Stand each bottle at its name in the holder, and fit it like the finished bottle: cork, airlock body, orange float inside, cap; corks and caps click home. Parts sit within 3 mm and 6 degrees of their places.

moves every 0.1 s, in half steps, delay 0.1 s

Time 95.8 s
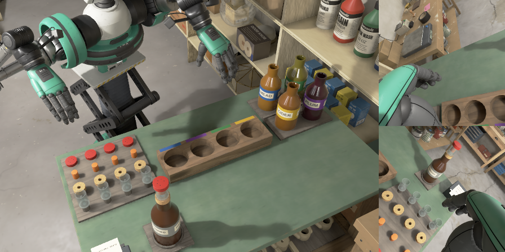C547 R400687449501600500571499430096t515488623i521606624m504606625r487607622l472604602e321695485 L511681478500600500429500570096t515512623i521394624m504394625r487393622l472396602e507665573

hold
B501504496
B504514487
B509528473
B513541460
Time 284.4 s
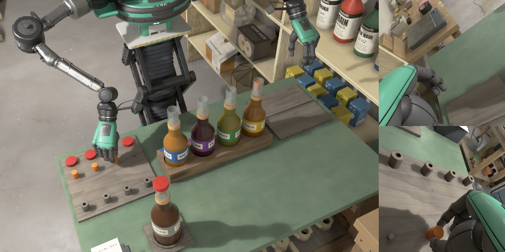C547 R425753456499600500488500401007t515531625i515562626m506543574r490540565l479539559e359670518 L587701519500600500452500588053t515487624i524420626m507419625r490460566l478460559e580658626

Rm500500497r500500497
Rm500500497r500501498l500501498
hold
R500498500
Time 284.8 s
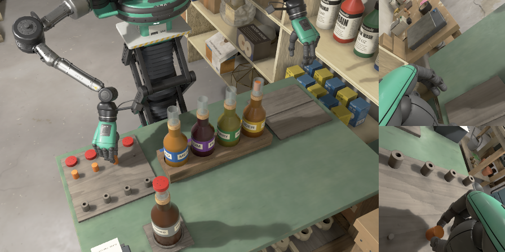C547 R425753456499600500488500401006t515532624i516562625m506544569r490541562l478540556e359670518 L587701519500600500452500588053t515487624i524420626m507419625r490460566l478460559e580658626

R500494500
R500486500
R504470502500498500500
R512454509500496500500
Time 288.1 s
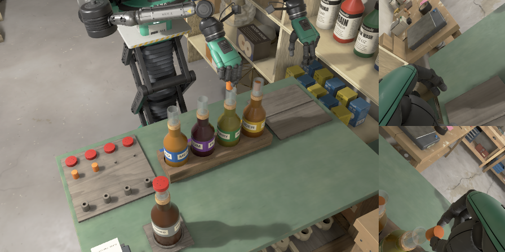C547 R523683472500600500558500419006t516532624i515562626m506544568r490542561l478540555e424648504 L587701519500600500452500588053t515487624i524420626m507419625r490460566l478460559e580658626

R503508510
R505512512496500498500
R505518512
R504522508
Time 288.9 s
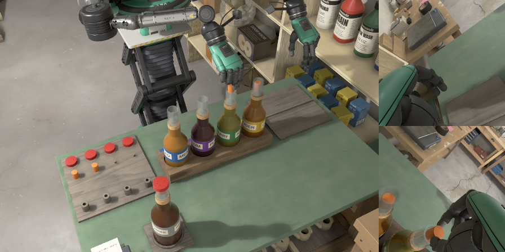C547 R524690474501600498558498419006t516532624i515562626m506544568r490542561l478540555e424651503 L587701519500600500452500588053t515487624i524420626m507419625r490460566l478460559e580658626

hold
hold
hold
hold
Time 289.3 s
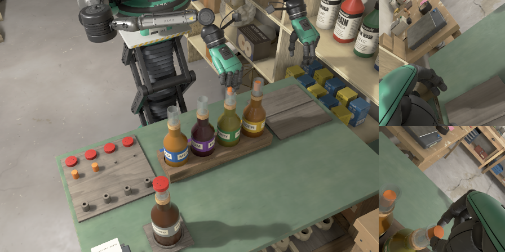C547 R524691474501600498558498419006t516532624i515562626m506544568r490542561l478540555e424652503 L587701519500600500452500588053t515487624i524420626m507419625r490460566l478460559e580658626

Rt500503499i501497499
Rt500501500i500500501
Rt500499500i500501500
Rt500498500i499502500
Rt500497500i500502499
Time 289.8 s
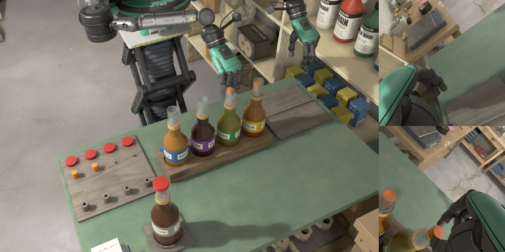C547 R524691474501600498558498419008t516530625i515564626m506544568r490542561l478540555e424652503 L587701519500600500452500588053t515487624i524420626m507419625r490460566l478460559e580658626

Rt500497500i500503500
Rt500497500i500503500m500500502r500499502l500500501
Rm500499503r500499503l500500502
Rm500499503r500498503
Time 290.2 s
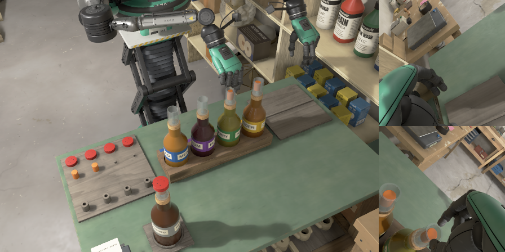C547 R524691474501600498558498419013t515527625i515567626m506543570r491541562l478540556e424652503 L587701519500600500452500588053t515487624i524420626m507419625r490460566l478460559e580658626

Rm500500502r500500502l500500502
Rm500500502r500500502
Rm500500502r500500502l501499502
Rm500500502
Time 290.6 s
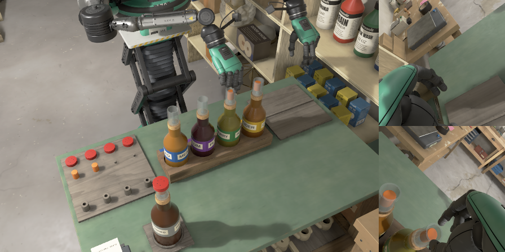C547 R524691474501600498558498419013t515527625i515568626m506543572r491540565l478540558e424652503 L587701519500600500452500588053t515487624i524420626m507419625r490460566l478460559e580658626

Rm500501502
hold
hold
hold
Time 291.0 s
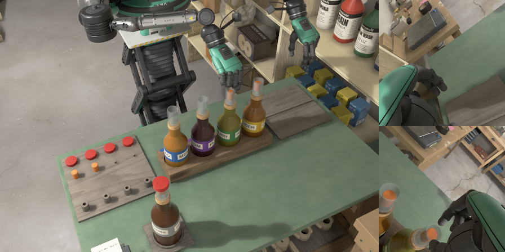C547 R524691474501600498558498419014t515527625i515568626m507544574r491540566l479539559e424652503 L587701519500600500452500588053t515487624i524420626m507419625r490460566l478460559e580658626

hold
R492494502
R478488503500504500500t500498500i500501500
R450480505500510500500i500502500
R422480506500516500500e432484490 Le502500500
R396486502500520500500t500499500e410484489
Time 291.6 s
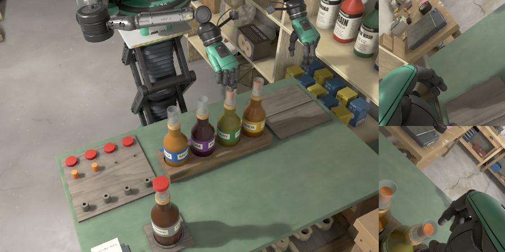C547 R518688475501600498555498416016t515525625i515569626m507544574r491540566l479539559e416650502 L587701519499600500452500588053t515487624i524420626m507419625r490460566l478460559e580658626

R382498500502522500500
R376508495502522500500
R376518489502522502500
R379528484502520502500
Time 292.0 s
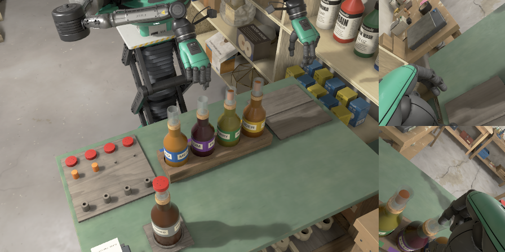C547 R498688475502600498544497410017t515525624i515569626m507544574r491540566l479539559e401650501 L587701519500600500452500588053t515487624i524420626m507419625r490460566l478460559e580658626

R383536480502520502500e403516519
R385544478502518502500e402516527
R387546474502518502500e410520531
R389550474502518502500e416524536
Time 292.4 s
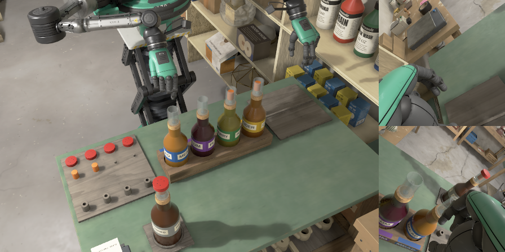C547 R472696471501600498530498404017t515525624i515569626m507544574r491540566l479539559e376654507 L587701519499600500452500588053t515487624i524420626m507419625r490460566l478460559e580658626

R391558472502518502500e420524540
R395560470502516500500e430522542
R400562467500516500500e434518545
R400566467500518502500
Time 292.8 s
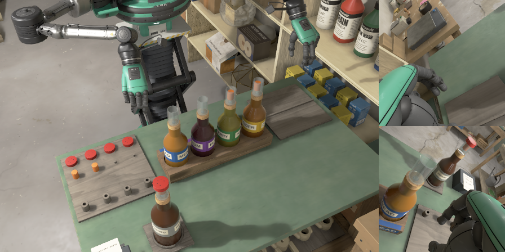C547 R450707466501600500518499402017t515525624i515569626m507544574r491540566l479539559e361659516 L587701519500600500452500588053t515487624i524420626m507419625r490460566l478460559e580658626

R402568467500518502500
R406572465502518500500
R408574463500516500500
R412576463500518500500
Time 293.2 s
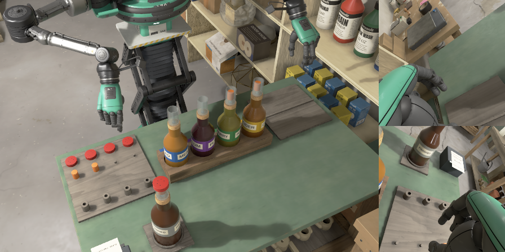C547 R431721459500600500506500400017t515525624i515569626m507544574r491540566l479539559e353663524 L587701519500600500452500588053t515487624i524420626m507419625r490460566l478460559e580658626

R416580463500518502500
R424578464500518502500
R434572466500516500500
R451554475500512500500
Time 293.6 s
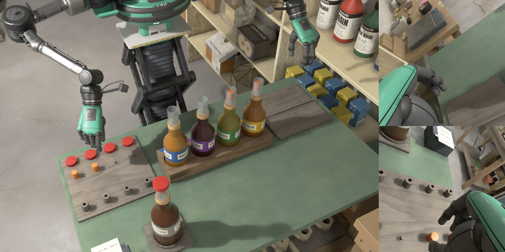C547 R416735453500600500495500400017t515525624i515569626m507544574r491540566l479539559e350664526 L587701519500600500452500588053t515487624i524420626m507419625r490460566l478460559e580658626

R469536484500508500500
R488516493
hold
hold
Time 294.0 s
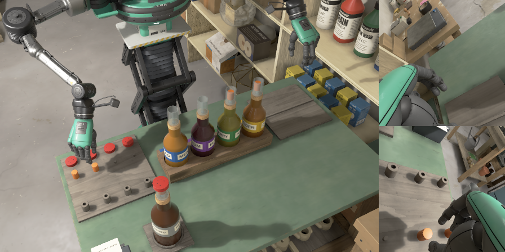C547 R409743449500600501489501401017t515525624i515569626m507544574r491540566l479539559e350666526 L587701519500600500452500588053t515487624i524420626m507419625r490460566l478460559e580658626

hold
R500498500
hold
hold
R500498500
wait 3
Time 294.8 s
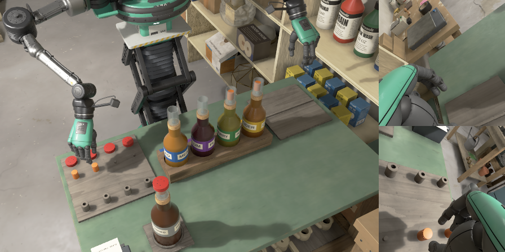C547 R409743449500600501489501401017t515525624i515569626m507544574r491540566l479539559e350666526 L587701519500600500452500588053t515487624i524420626m507419625r490460566l478460559e580658626

R500510498
R500524496
R502538496
R502542496t500502500i500497500
R500538498i500498500
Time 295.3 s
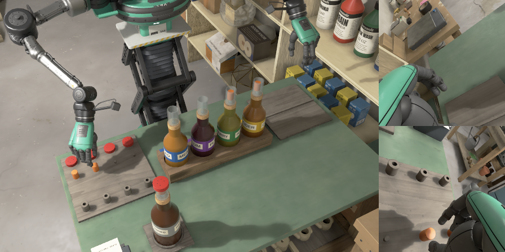C547 R409748448500600501489501401017t515525625i515569626m507544574r491540566l479539559e352668524 L587701519500600500452500588053t515487624i524420626m507419625r490460566l478460559e580658626

R500526498
R498514500e504494494
Re502492496
R500498500
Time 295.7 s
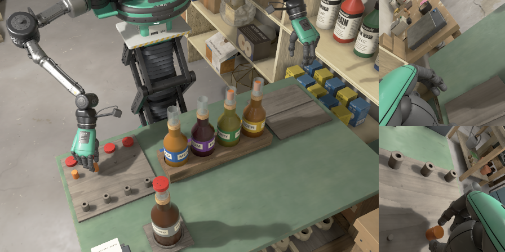C547 R409753448500600501489501401014t515526625i515568626m507544574r491540566l479539559e354668523 L587701519500600500452500588053t515487624i524420626m507419625r490460566l478460559e580658626

Rt500503500i500495500
Rt500505500i500493500
Ri500493500
Rt500505500i501493500
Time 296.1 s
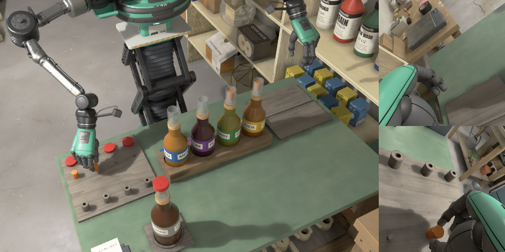C547 R409753448500600501489501401009t515530625i515563626m507544574r491540566l479539559e354668523 L587701519500600500452500588053t515487624i524420626m507419625r490460566l478460559e580658626

Rt500502499i501496499
Rt500504499i501494498m500500498r499501498l500500499
Rm500500497r500500497l500500497
Rt500508498i500493498m500500497
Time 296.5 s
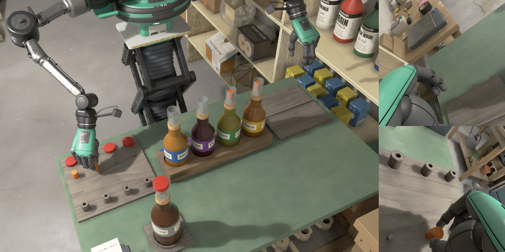C547 R409753448500600501489501401008t515530625i516561626m507544573r490540565l479539559e354668523 L587701519500600500452500588053t515487624i524420626m507419625r490460566l478460559e580658626

Rt500507499m500500497r500500497
Rm500500497l500501498
hold
hold
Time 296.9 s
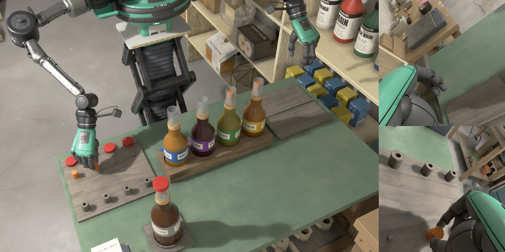C547 R409753448500600501489501401007t515530625i515561626m507544569r490540561l479540555e354668523 L587701519500600500452500588053t515487624i524420626m507419625r490460566l478460559e580658626

R500494500
R500486500
R504470500
R510456503500498500500
